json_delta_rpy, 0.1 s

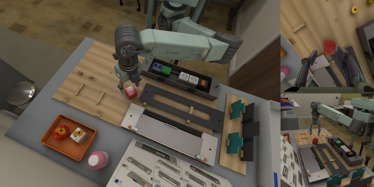R 660 -114 112, 2 -2 -100, -79 61 -3, 60. Base. Camera 920 -17 624, -42 -7 -90, -24 97 4

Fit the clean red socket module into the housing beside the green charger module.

{"arm": {"position": {"x": -0.8, "y": 1.2, "z": -3.9}}}
